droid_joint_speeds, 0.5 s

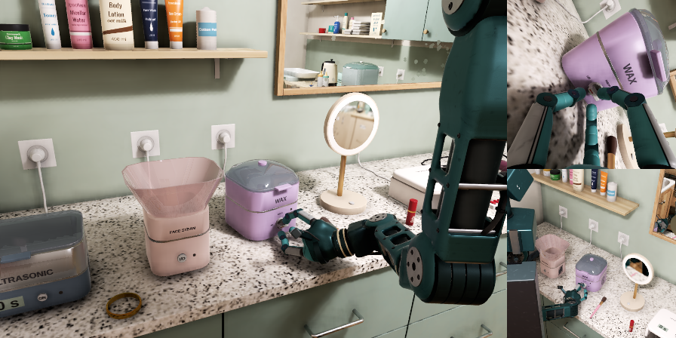R joints 71 -9 86 65 -72 -22, 375 -288 899, 82 -54 -19, -39 -78 49, 22, tips 0 -19 153, 17 10 152, -17 10 152. Torso joints 775. Camera 168 508 1362, 33 -87 -35, -93 -36 2

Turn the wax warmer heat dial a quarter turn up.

[-0.03, 0.03, -0.04, 0.00, 0.03, 0.01, 0.91, 0.000, 0.010, 0.000, -0.008, -0.004, 0.000, 0.009, -0.004, 0.000, 0.000]
